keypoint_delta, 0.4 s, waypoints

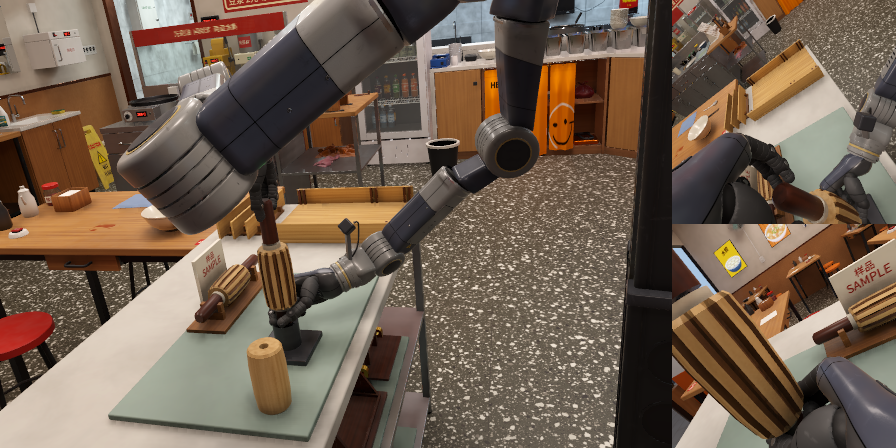R -163 499 861, -49 34 -80, -85 0 52, 0, tips 17 36 123, 17 53 124, 6 45 62, -10 43 56, -22 42 51. L -155 291 874, -1 100 -1, -12 -1 -99, 36, tips 15 -21 124, 24 -72 125, 7 -72 125, -10 -40 64, -21 -39 58. Base. Camera 581, -4 36 93, 99 12 0

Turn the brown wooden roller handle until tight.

R500499503499501500499501500t500513495i501492497m500500500r500500500l501498501 L499500500545500508461499495t500500500i500500500m500499500r500500501l500500501 B500500500
